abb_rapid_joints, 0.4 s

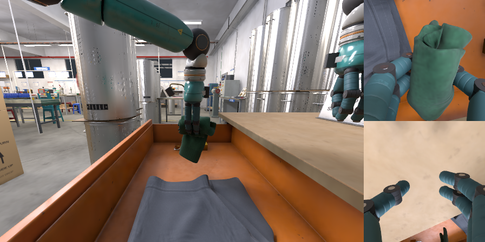R joints 95 94 -56 105 -81 94 68, 490 -373 874, -1 -1 -100, -85 53 0, 40, tips 0 -29 145, 12 28 146, -12 28 147. L joints 129 31 -95 73 -81 73 56, 589 -36 805, 14 0 -99, 97 -21 13, 10, tips 0 27 144, 12 -1 146, -12 0 146. Torso joints 344. Base. Head 0 12. Camera 183 0 919, 98 0 -21, 0 -100 0
T_ROB_R: MoveAbsJ [94.9,93.7,-56.1,104.6,-80.6,93.6,68.5], vmax, fine, tool0;
T_ROB_R: g_MoveTo 39.9;
T_ROB_R: Set_thumb [0.0,-28.9,145.3];
T_ROB_R: Set_index [11.5,27.9,146.4];
T_ROB_R: Set_middle [-11.5,28.3,146.5];
T_ROB_L: MoveAbsJ [128.8,30.9,-95.3,72.7,-81.3,73.2,56.1], vmax, fine, tool0;
T_ROB_L: g_MoveTo 10.3;
T_ROB_L: Set_thumb [0.0,26.8,144.4];
T_ROB_L: Set_index [11.5,-1.3,145.6];
T_ROB_L: Set_middle [-11.5,0.1,146.3];
Set_torso [344.3];
Set_base [0.0,0.0,0.0];
Set_head [0.0,12.0];

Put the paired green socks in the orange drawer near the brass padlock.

T_ROB_R: g_MoveTo 39.3;
T_ROB_R: Set_index [11.5,28.0,146.3];
T_ROB_R: Set_middle [-11.5,27.6,147.0];
T_ROB_L: MoveAbsJ [125.5,29.7,-94.7,67.2,-79.2,73.1,54.5], vmax, fine, tool0;
T_ROB_L: g_MoveTo 0.3;
T_ROB_L: Set_thumb [0.0,13.7,140.7];
T_ROB_L: Set_index [11.5,7.8,141.2];
T_ROB_L: Set_middle [-11.5,11.4,140.6];
Set_base [0.1,0.0,0.0];
